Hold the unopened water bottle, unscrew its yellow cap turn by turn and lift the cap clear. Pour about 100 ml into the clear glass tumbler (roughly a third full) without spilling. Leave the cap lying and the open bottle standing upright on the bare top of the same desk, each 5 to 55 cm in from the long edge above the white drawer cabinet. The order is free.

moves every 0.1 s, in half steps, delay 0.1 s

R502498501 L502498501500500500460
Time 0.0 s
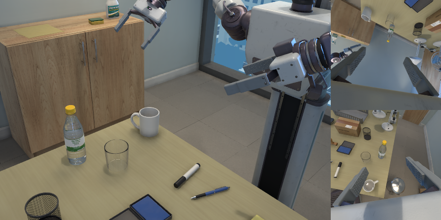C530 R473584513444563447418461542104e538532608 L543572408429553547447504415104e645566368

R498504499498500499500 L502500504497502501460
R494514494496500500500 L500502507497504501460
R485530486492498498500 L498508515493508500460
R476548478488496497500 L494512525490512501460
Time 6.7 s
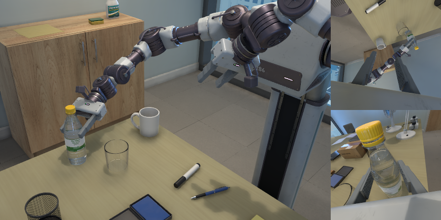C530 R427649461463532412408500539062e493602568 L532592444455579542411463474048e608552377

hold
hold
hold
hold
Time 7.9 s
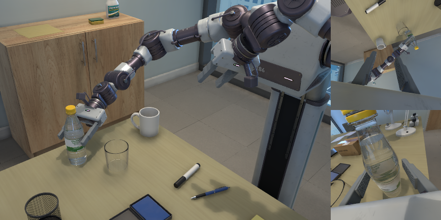C530 R427658461463532413408500539082e494607565 L532592444455579542411464474048e608552377

hold
hold
hold
R503498499500500500475
hold
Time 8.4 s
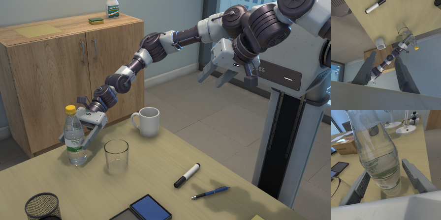C530 R427660461463532413408500539082e494607565 L532592444455579542411463474048e608552377

hold
hold
hold
R502496501
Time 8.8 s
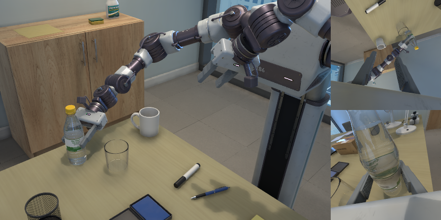C530 R427660461463532413408500539062e494608565 L532592444455579542411464474048e608552377

hold
R502496501500500500494
hold
hold
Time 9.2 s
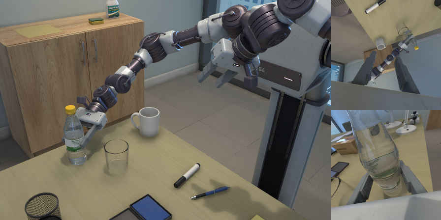C530 R427660461464532413408500538061e494608565 L532592444456579542411464474048e608552377

R502492501
R502484501
R502468501
R503450499
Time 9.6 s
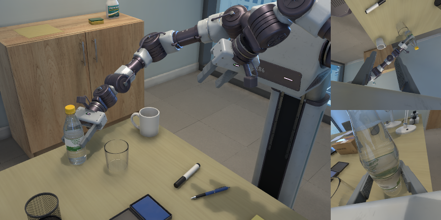C530 R427658461463533413408500539061e494606565 L532592444456579542411464474048e608552377

R503444499
R504450500
R504464500497500501500
hold
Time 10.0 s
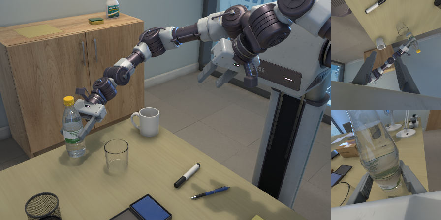C530 R427650461463532413408500539061e493602568 L532591444455579542411463474048e608552377

hold
hold
R516494505501498503500 L502500504497504501500
R530492511502494504500 L501504510495506501500e490486508
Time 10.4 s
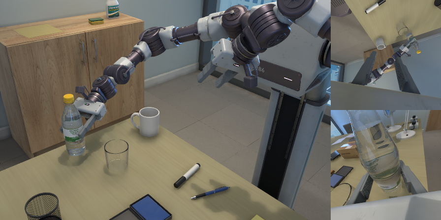C530 R427650461463532412408500539061e494602569 L532592444456579542410463475048e608552377

R556490527508486507500 L498510522490512501500e483470516
R577488540508480510500 L495514532486516501500
R600488551512476512500 L491520541480520502500
R614490555512474514500 L488524547476524502500
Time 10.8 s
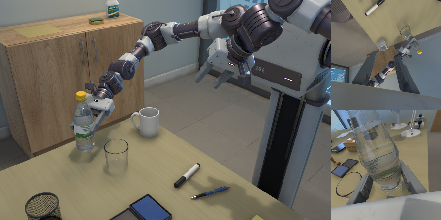C530 R440649468471535411404493529061e496597578 L530594449459583539409461486048e603547381

R624490550512472514500 L487528548473526502500
R626492539513472513500 L487526548473528502500
R628496524512472512500 L486526550474528505500e441468555
R632500510512474512500 L486528550475528503500e445458563
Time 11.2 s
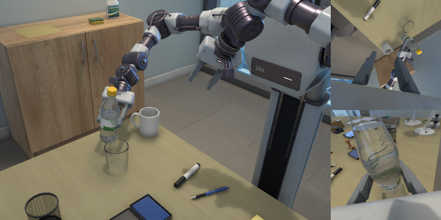C530 R462648476483541410402483511061e502587589 L527600458464588531409460510048e591542390

R635504498510476511500 L485528547475526503500e446462566
R635504490510478511500 L486528546475524503500e445472567
R634504488511478509500 L486532543477522503500
R631506488509478508500 L485536536482518503500
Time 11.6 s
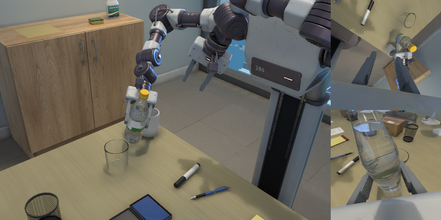C530 R487649475493546412403476495061e503585592 L523606467467592522413462531048e581535402

R621504489509480508500 L487536525490512501500
R604504491508484507500 L490534517495506501500
R577500493506488506500 L492526509497502501500
R550500495502492504500 L496518507
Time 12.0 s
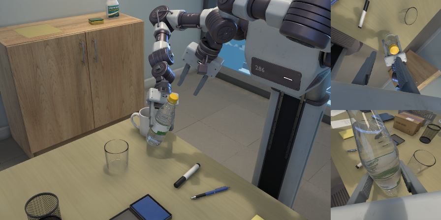C530 R506651473500551414405472484061e503587592 L521612471468593519415463538048e575538407

R524498498
hold
hold
hold
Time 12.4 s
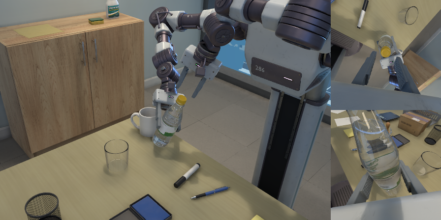C530 R509651473501551414406471482061e503587591 L520614471468593518415463538048e575538408

L499510502
L494524506
L489538510
R502496501 L488540512500500500472
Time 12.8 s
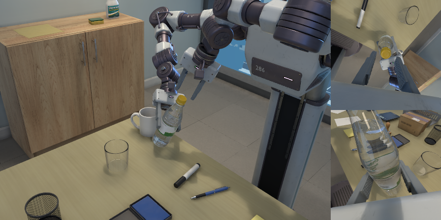C530 R509651473501551414406471482061e503587591 L519617472468593518415463538048e573541409

L493534508
L497522505
hold
L502502501
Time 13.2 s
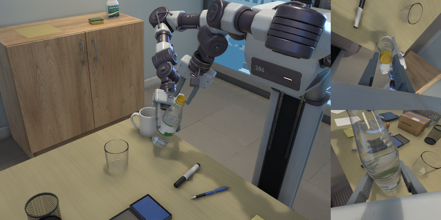C530 R508651473501551414406471482061e503587591 L517622473468593518415464538031e571544410

hold
hold
hold
hold
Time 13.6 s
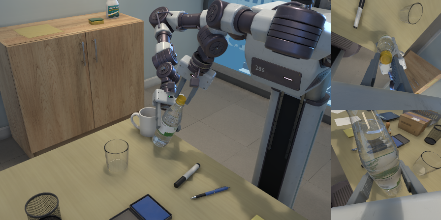C530 R508651473501551414406471482061e503587591 L517623473468593518415464538030e570545410

L503498499507482497500
L503498499513460494500
L503498499524428487500
L501498498534402483500
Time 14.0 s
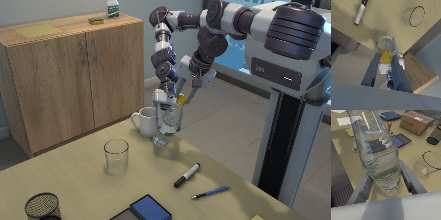C530 R509651473504552415406472479061e503587591 L517622473468593518408465519030e570546410

L503498499540386480500e500502500
L503500499541382478500
L504498500540388477500
L503498502539390479500e496512500
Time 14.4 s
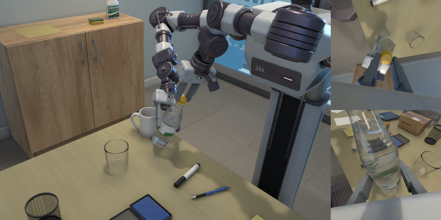C530 R509651473501551414406471482061e503587591 L517622473468593518418483445030e570547409

L502498501539390479500e500494504
L504500500539388479500
L504498500540388477500
L504498500539388479500e499498502
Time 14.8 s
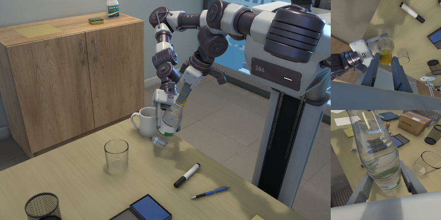C530 R509651473501551414406471482061e503587591 L517622473468593518475510404030e570547409

L504498500540390477500
L503498502539390479500e499500502
L503500502539390479500e498500503
L503500502539390479500e501494503
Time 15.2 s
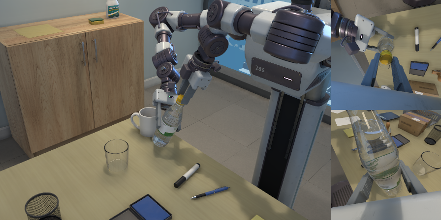C530 R508651473501551414406471482061e503587592 L517622473468593518546532417030e570546409

L503498502540390477500
L504498500541388478500e499512495
L503498502541388478500e500500500
L503498502540388480500
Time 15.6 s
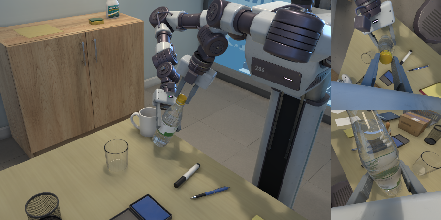C530 R508651473501551414406471482061e503587592 L517622473468593518591536478030e570546409

L503498502539390479500
L503498502540390480500e498506499
L503500502541388478500e501498498
L503498502541388478500
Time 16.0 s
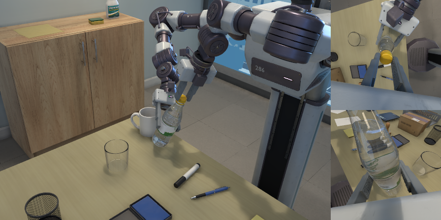C530 R508651473501551414406471482061e503587592 L517622473468593518584519551030e570546409

L503498502541388478500
L503498502539392479500e500502500
L502498501535402481500e502494501
L502498501527422486500
